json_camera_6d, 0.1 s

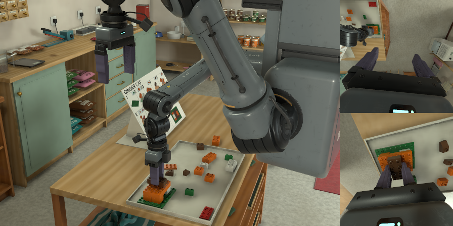R -45 232 1403, -1 92 38, 40 -35 85, 30. L -137 -103 1029, 0 92 38, -53 32 -78, 94. Base. Camera 831, 0 -92 -38
{"right": {"position": [-0.045, 0.232, 1.403], "rotation": [-0.917, -0.159, 0.366, 0.398, -0.346, 0.849], "gripper": 0.030}, "left": {"position": [-0.137, -0.103, 1.029], "rotation": [0.847, 0.207, -0.490, -0.532, 0.321, -0.784], "gripper": 0.094}, "base": [0.000, 0.000, 0.000]}

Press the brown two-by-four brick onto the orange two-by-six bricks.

{"right": {"position": [-0.045, 0.237, 1.404], "rotation": [-0.917, -0.159, 0.365, 0.398, -0.346, 0.849], "gripper": 0.000}, "left": {"position": [-0.138, -0.103, 1.030], "rotation": [0.847, 0.207, -0.490, -0.532, 0.321, -0.784], "gripper": 0.094}, "base": [0.000, 0.000, 0.000]}
